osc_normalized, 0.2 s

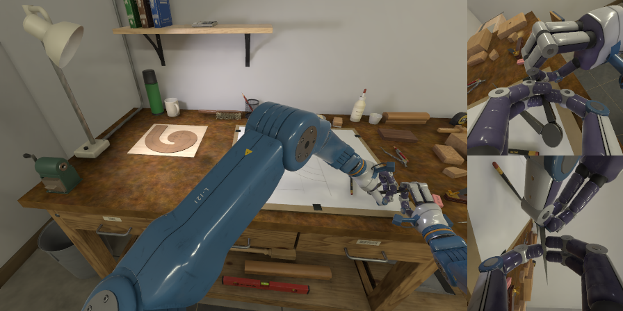R 820 115 1001, 71 71 2, -12 9 99, 1, tips 0 -11 129, 12 7 131, -12 7 130. L 785 131 990, 56 -62 -55, -83 -42 -37, 0, tips 0 8 128, 12 1 127, -12 -7 130. Camera 133 69 1462, 50 64 -58, 78 -62 -2

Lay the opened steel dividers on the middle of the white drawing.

[0.000, 0.000, 0.000, 0.000, 0.000, 0.000, 0.92, 0.000, -0.033, 0.006, 0.000, 0.034, 0.008, 0.000, 0.040, 0.008, 0.000, 0.000, 0.000, 0.000, 0.000, 0.000, 1.00, 0.000, 0.000, 0.000, 0.000, 0.000, 0.000, 0.000, 0.000, 0.000]
